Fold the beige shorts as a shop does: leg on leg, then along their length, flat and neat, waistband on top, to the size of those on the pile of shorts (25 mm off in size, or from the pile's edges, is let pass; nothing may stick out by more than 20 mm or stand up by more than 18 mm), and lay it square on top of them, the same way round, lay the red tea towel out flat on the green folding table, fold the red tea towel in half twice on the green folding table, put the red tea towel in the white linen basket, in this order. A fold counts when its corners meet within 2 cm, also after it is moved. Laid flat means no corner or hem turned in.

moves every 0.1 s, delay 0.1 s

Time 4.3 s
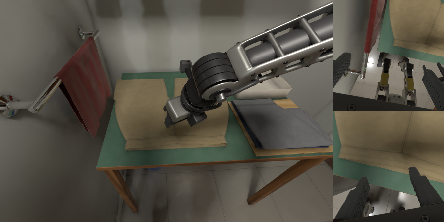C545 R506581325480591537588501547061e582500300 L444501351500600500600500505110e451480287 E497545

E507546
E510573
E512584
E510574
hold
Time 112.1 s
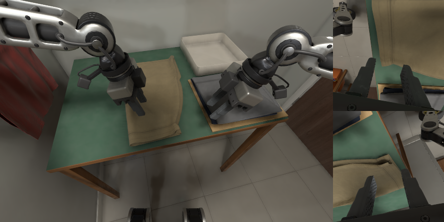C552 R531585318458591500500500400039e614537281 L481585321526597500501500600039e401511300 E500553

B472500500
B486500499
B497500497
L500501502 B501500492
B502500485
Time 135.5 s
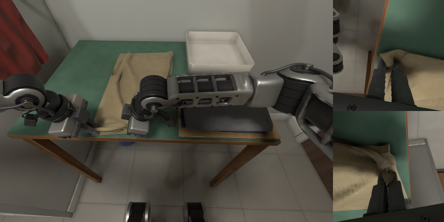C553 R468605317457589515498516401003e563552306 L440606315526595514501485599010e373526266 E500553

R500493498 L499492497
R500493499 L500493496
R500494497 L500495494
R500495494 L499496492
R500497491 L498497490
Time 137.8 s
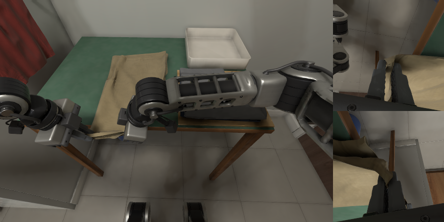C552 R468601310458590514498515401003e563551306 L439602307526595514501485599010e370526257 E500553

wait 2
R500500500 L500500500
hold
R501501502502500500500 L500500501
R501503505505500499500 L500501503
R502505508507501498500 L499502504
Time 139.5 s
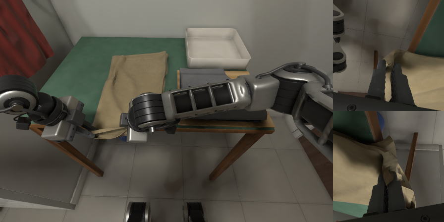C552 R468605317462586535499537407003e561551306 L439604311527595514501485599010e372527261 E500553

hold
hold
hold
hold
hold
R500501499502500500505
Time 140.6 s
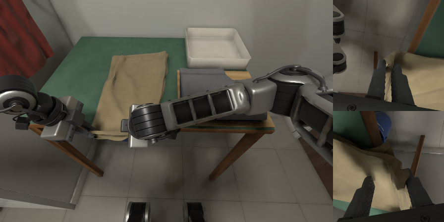C552 R469606316464583543499545411045e560552306 L439604311526595514501485599010e371527261 E500553

R501506497507500499500
R502506499506500499509
R501506499506501499500
R500504499505501500500
hold
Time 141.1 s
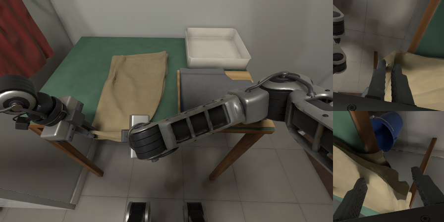C552 R470610314466578553499556417068e557555305 L439604311526595514501485599010e371527261 E500553

R501501500
hold
hold
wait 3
R502500500
R504501499
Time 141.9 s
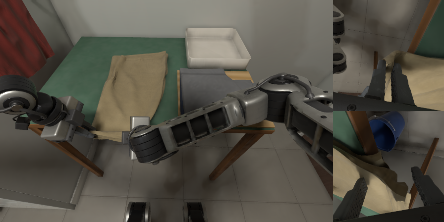C552 R470610314466577554498557418068e557556305 L439604311526595514501485599010e371527261 E500553

R505502499
R504503500
R503504501
R502504501500500499500
hold
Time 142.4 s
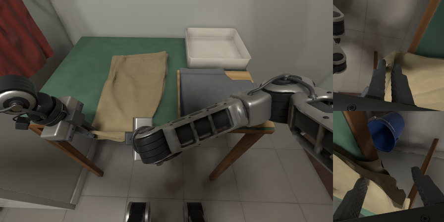C552 R472611314466577554498557418068e559556304 L439604311526595514501485599010e371527261 E500553

hold
R500501502500500500500
R500501505
R501501507
R501501508
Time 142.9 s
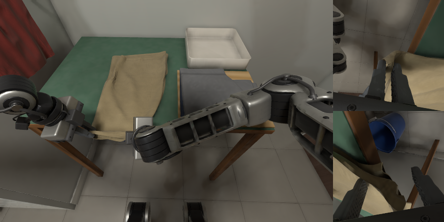C552 R472612316467577554499557418068e559556304 L439604311526595514501485599010e371527261 E500553

R500500508
R500500508
R500500507
R500500506
hold
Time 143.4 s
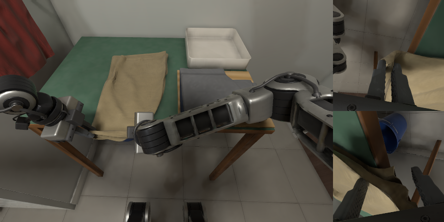C552 R473612320467577554499557418068e560555305 L439604311526595514501485599010e371527261 E500553

hold
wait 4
R500502500
R500503499
hold
hold
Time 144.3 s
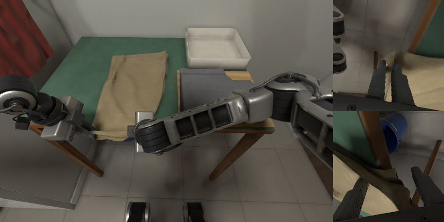C552 R473612320467577555499557418069e560555305 L439604311526595514501485599010e371527261 E500553

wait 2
R500502502
R501502504
R501501506
R501502508
R502502509
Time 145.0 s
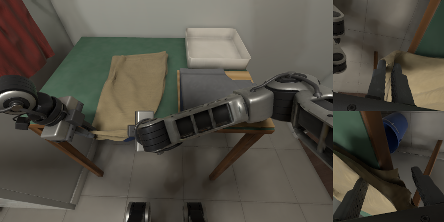C552 R473612321466577555499558418068e561555305 L439604311526595514501485599010e371527261 E500553

R502501508
R502502508
R502502507
hold
hold
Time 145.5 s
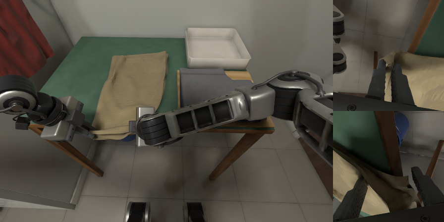C552 R473612325466577554499558418068e562554305 L439604311526595514501485599010e371527261 E500553

hold
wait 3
R500499501
R500497500
R499496499
R499495498500500500493e498495502
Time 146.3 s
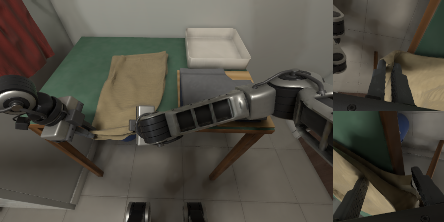C553 R473611325467577554499557418068e562554305 L439604311526595514501485599010e371527261 E500553

R499495497e499495502
R500495497500500500490e499497501
R500496496
R500496496
R500497496500500500486
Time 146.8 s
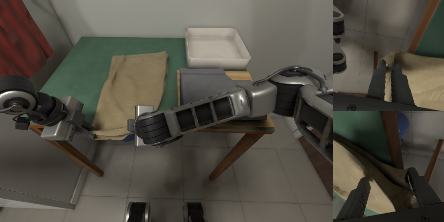C552 R473609323467577554499557418058e561552306 L439604311526595514501485599010e371527261 E500553

R500497496500500500477
R500497495
R500496495500500500490
R499496495500500500490
R499496496500500500490
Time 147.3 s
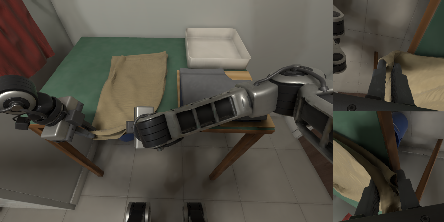C552 R473607320467577554499557418025e561552306 L439604311526595514501485599010e371527261 E500553

R500497495500500500490
R500498495500500500494
R500499497
hold
R500500499
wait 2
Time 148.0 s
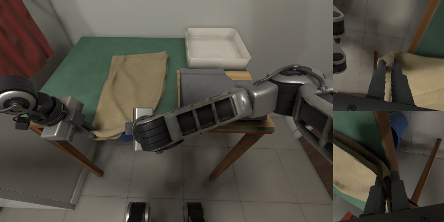C553 R473606319467577554499557418010e560552306 L439604311526595514501485599010e371527261 E500553

R500500499500500500495
R500500499500500500495
R500500500500500500495
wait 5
R501501495497500500500 L500502502
R502501491494500500500 L500503503
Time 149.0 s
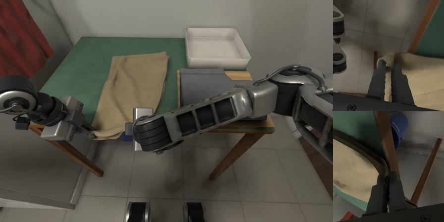C553 R473606319467577555499558418005e560552306 L439604311526595514501485599010e371527261 E500553

R502501489493500500500 L500504503
R502502489494500500500 L500504502
R502502492496500500500
hold
hold
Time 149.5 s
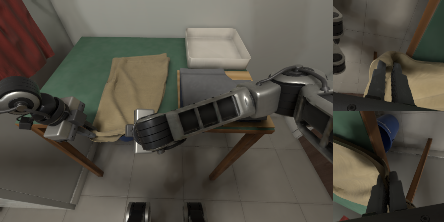C553 R474606315466581548499551414005e562552306 L439606312526595514501485599010e372527262 E500553

hold
R500500499499500500511 L500500500500500500510
L500500500500500500508
hold
hold
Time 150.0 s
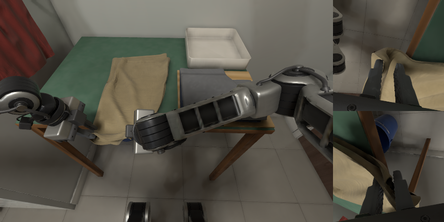C552 R474606314466581547499550413016e562552306 L439606312526595514501485599018e372527263 E500553

hold
hold
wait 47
R501504494500500500524 L500499499500500500533
R502508488500500500540 L499497498500500500535
R505508487500500500529 L498492498
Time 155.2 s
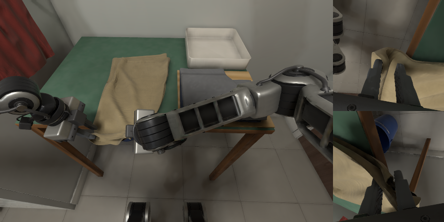C553 R474607313466581547499550413034e562553305 L439606312526596514501485599035e372527262 E500553

R510504491500500500509 L496486499
R518502494 L495482500
R523500496 L495481501
R524498498497500500500 L496481502
R521495500494500500496e524487499 L497482503500500500497
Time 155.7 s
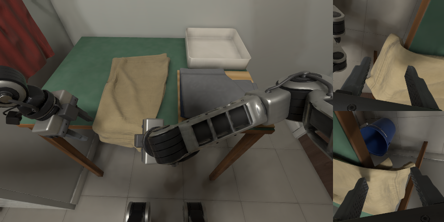C552 R481609309466581547499550413066e568554304 L437598312526595514501485599053e370526258 E500553

R518492501493500500500 L498484505
R515489502493500500500 L498486506
R512489502494500500500 L498488506
R509490502495500500500 L499491505
L499495503
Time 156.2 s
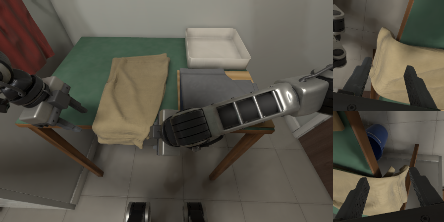C552 R490604309466586538498539408062e579547303 L435590314526595514501485599050e370524257 E500553

R501498501
hold
L500500500
hold
hold
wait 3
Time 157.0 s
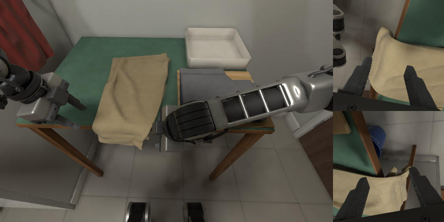C552 R492603310466587536498537407062e581546303 L435588315526595514501485599050e370524257 E500553

hold
hold
hold
hold
R501490507498502500497 L501498506499497499500
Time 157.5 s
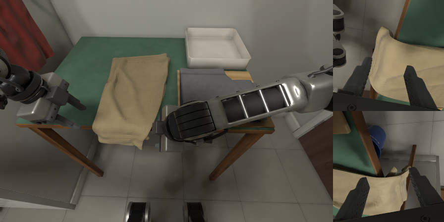C552 R492603310466587536498537407062e581546303 L435588315526595514501485599050e370524257 E500553

R502479515497504500500 L501496513498493499500
R502473520496506500500 L501495517498491499500
R502471521495507501500 L502495518498491499497
R503472523495508501500 L502495519498490499500e506491515
R503475525495509500496 L502495520497488499500e506492515
